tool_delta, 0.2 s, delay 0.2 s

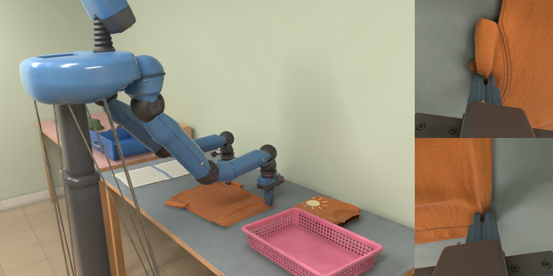R 225 744 1669, 1 100 0, 80 0 60, 4. L 63 744 1941, 1 100 0, -80 1 -60, 4. Base. Camera 759, -2 25 97, 100 6 0

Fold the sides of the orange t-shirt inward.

R500496498496500500496 L500505494503499500502 B500500500
